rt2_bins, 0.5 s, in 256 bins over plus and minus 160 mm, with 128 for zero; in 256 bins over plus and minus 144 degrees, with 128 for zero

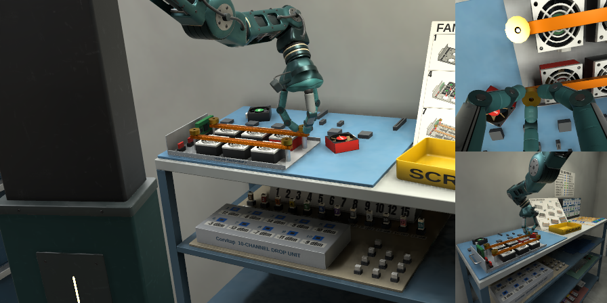R 482 -265 949, 0 1 -100, 84 54 0, 19, tips 0 -17 152, 16 9 151, -16 9 152. Base. Camera -959 -509 1444, 90 27 -35, 25 -96 -11

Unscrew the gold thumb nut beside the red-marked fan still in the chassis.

0 128 128 128 128 128 184 247 128 128 128 128 128 128 128 128 128 128 128 128
